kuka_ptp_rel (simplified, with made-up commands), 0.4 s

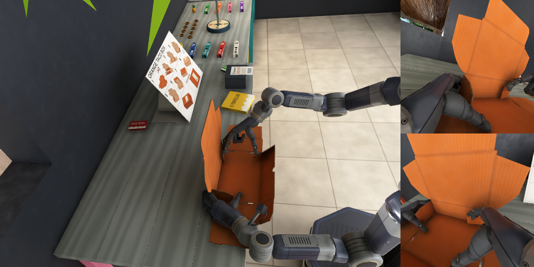R joints 15 53 -47 73 58 -62 31, 594 53 63, -17 62 -77, 96 27 0, 96, tips 16 -11 123, 24 106 124, 6 106 125, -10 40 66, -21 39 60. L joints 32 20 -7 78 78 -56 -19, 602 232 19, 40 -81 -43, -90 -26 -35, 96, tips 34 14 122, 20 -100 125, 4 -107 125, -13 -107 122, -28 -105 102. Torso joints 446. Base. Camera 354 710 874, 37 -60 -70, -90 -42 -12

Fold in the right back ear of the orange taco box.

R: PTP_REL {A1 7.16, A2 4.64, A3 3.42, A4 2.08, A5 6.64, A6 -8.63, A7 -3.63}
R: GRIP(95.7)
R: SET_thumb({thumb_x -1.2, thumb_y 2.3, thumb_z 1.1})
R: SET_index({index_x 0.3, index_y -2.1, index_z 1.1})
R: SET_middle({middle_x 0.1, middle_y -2.0, middle_z 0.2})
L: PTP_REL {A1 0.00, A2 -0.02, A3 0.02, A4 -0.08, A5 0.07, A6 0.01, A7 -0.13}
L: SET_index({index_x 0.5, index_y 3.2, index_z 2.0})
